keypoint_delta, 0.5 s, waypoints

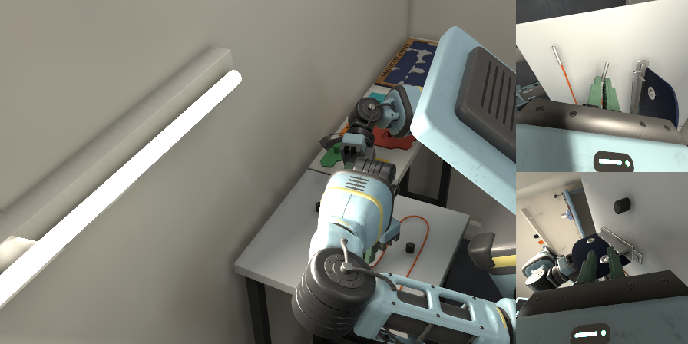R 119 903 1035, -33 37 -87, 19 93 32, 22. L 143 916 850, -1 100 4, -63 -4 78, 5. Base. Camera 969, -5 63 78, 100 9 0

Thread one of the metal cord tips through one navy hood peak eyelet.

R500500500500504502499496499 L507484552529496521494500520 B500500500
